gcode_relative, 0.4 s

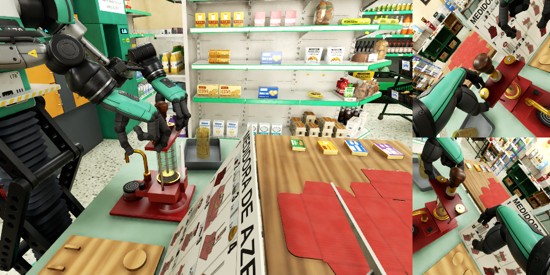R 480 -139 1030, 0 1 -100, 88 48 1, 44, tips 15 17 124, 24 76 125, 6 77 125, -10 40 66, -22 39 60. L 481 58 1007, 0 0 -100, -93 38 0, 40, tips 15 -19 124, 24 -74 125, 6 -74 125, -10 -41 64, -22 -39 58. Camera 691 -558 1255, -16 90 -41, 99 17 -1

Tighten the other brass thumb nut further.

T1 G91 G1 X0.0 Y0.2 Z0.0 A0.0 B0.0 C0.0 S44.4
T2 G91 G1 X-1.3 Y0.1 Z-0.8 A0.0 B0.0 C29.9 S40.4
T2 M100 (middle) 0.2 0.7 1.2
T2 M100 (ring) 0.0 0.0 1.0
T2 M100 (little) 0.7 0.0 1.5
